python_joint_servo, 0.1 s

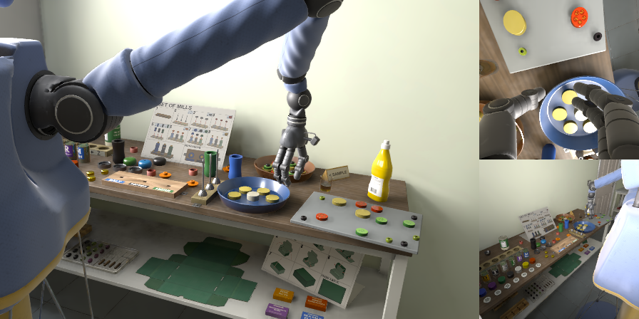R joints 0 121 -23 113 -56 20 -31, 492 -723 100, 1 1 -100, -81 59 0, 50, tips 0 -37 177, 15 35 178, -15 36 179. Torso joints 549. Base. Camera -792 -680 577, 94 10 -32, 12 -99 5
arm.servo_j([0.007, 2.120, -0.408, 1.980, -0.984, 0.356, -0.543])
arm.gripper.move(0.050)
arm.move_thumb(0.000, -0.037, 0.177)
arm.move_index(0.015, 0.035, 0.178)
arm.move_middle(-0.015, 0.036, 0.179)
torso.move(0.549)
base.move(0.000, 0.000, 0.000)

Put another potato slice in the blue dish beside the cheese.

arm.servo_j([0.005, 2.105, -0.437, 1.866, -1.008, 0.393, -0.491])
